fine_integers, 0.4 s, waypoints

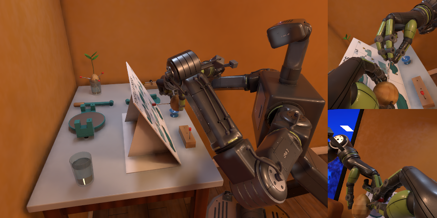R 382 179 264, 23 85 -48, 52 31 79, 1, tips 15 37 124, 24 51 125, 6 55 125, -10 43 56, -22 42 51. L 394 247 232, -3 -29 -96, -56 80 -23, 41, tips 15 -16 124, 24 -72 125, 6 -72 125, -10 -43 56, -22 -42 51. Base. Camera 272 882 547, 22 -85 -47, -97 -26 0
38165,17866,26398,-9056,-24691,-15506,91,1453,3701,12425,2424,5069,12516,565,5516,12474,-1030,4291,5586,-2200,4158,5061,39387,24734,23235,8684,-28703,4190,4114,1466,-1585,12439,2368,-7153,12537,644,-7246,12464,-1005,-4313,5579,-2200,-4183,5092,0,0,0

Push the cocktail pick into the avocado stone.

38171,17951,26286,-9069,-24702,-15430,2757,1452,2654,12413,2429,6725,12541,568,6719,12558,-1028,4071,6216,-2205,4041,5475,39408,24655,23378,8664,-28737,4206,2677,1531,-2955,12224,2272,-6621,12426,653,-6647,12285,-1015,-4338,5555,-2163,-4187,5105,-31,30,1
